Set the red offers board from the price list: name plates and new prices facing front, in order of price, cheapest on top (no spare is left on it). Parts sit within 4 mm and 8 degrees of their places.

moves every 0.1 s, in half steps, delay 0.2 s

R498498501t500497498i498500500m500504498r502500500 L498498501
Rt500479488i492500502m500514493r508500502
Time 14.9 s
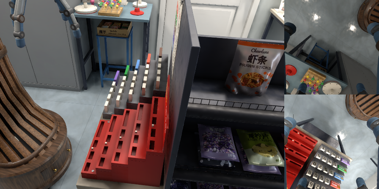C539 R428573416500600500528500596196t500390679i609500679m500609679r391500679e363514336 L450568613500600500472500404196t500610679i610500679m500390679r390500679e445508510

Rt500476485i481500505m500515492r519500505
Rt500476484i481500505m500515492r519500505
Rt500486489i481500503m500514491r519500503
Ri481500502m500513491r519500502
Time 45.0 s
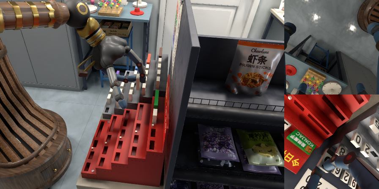C539 R499614403560580495509500600196t500359658i490500661m500640660r469500684e375537342 L450568613500600500472500404196t500610679i610500679m500390679r390500679e445508510

R519478401e474486482
R518478402e477488485
R518476402e483490489
R518478404e486494492
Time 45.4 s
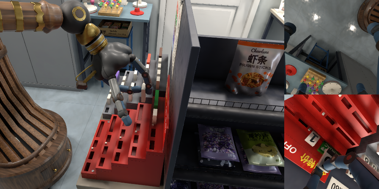C539 R503610381560580495509500600196t500358658i490500661m500640660r469500684e368533338 L450568613500600500472500404196t500610679i610500679m500390679r390500679e444508510

R519498418e503508501
R518520438e511522507
R516538467e512532510
R511544490e520534514
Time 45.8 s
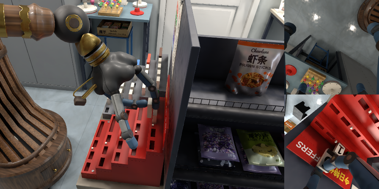C539 R507608363560580495509500600196t500358658i490500661m500640660r469500684e366532336 L450568613500600500472500404196t500610679i610500679m500390679r390500679e445508510

R505538502e517526513
R499526504
R496510501
hold
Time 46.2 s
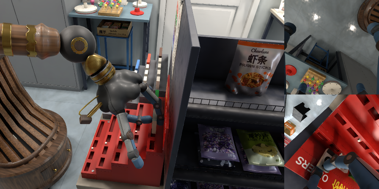C539 R510617359560580495509500600196t500358658i490500661m500640660r469500684e368539338 L450568613500600500472500404196t500610679i610500679m500390679r390500679e444508510

hold
hold
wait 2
R499496503
R499496504
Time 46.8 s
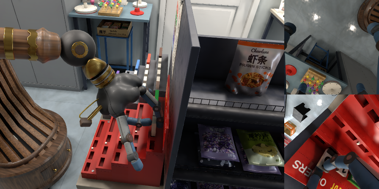C539 R510618359560580494509500600196t500358658i490500661m500640660r469500684e368539338 L450568613500600500472500404196t500610679i610500679m500390679r390500679e444508510

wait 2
R496498501
hold
R496498501501500502500
R499500503499500504500
R499504503500500506500
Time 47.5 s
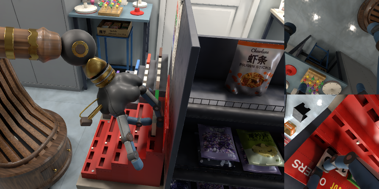C539 R510618359560580494509500600196t500358658i490500661m500640660r469500684e368539338 L450568613500600500472500404196t500610679i610500679m500390679r390500679e444508510

R499506503
R499508503
R496512501
R496514501
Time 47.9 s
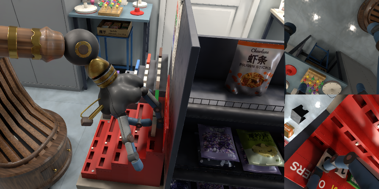C539 R510620359557582495509500600196t500358658i490500661m500640660r469500684e370539339 L450568613500600500472500404196t500610679i610500679m500390679r390500679e444508510

R498512501
R498506501
hold
hold
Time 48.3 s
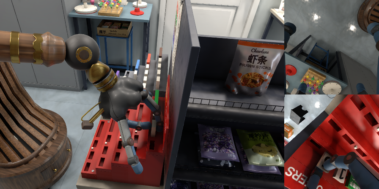C539 R510623359557582495509500600196t500358658i489500660m500640660r469500684e370541339 L450568613500600500472500404196t500610679i610500679m500390679r390500679e444508510

Ri501500500r496500500
Ri502500500
R499498503r496500500
R499498503r496500500
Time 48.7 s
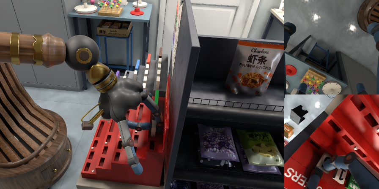C539 R510623359557582495509500600196t500358658i489500660m500640660r467500684e370541339 L450568613500600500472500404196t500610679i610500679m500390679r390500679e444508510

Ri499500500r496500500
Ri499500500r496500500
Rr496501500
Rr496501500
Rr496501499
hold
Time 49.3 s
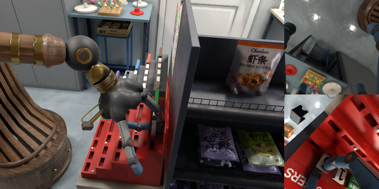C539 R510623359557582495509500600196t500358658i490500660m500640660r464500683e370541339 L450568613500600500472500404196t500610679i610500679m500390679r390500679e444508510

hold
Rr496500499
R499496503r496499499
R496486501
R492474503r496499499
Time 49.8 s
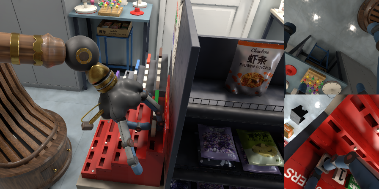C539 R510623359557582495509500600196t500358658i490500660m500640660r465500680e370541339 L450568613500600500472500404196t500610679i610500679m500390679r390500679e444508510

R491456503r495499500e497476497
R490446508r494500500e497468497
R488450532500500500500r494501500e507472502
R488464562e514480508
